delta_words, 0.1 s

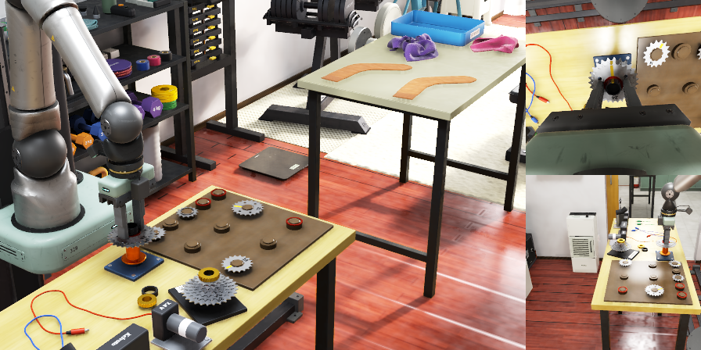R -269 817 1461, 0 100 0, 57 0 82, 35. Camera 900, -1 43 90, 100 1 0

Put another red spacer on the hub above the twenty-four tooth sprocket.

R down 4 close 10
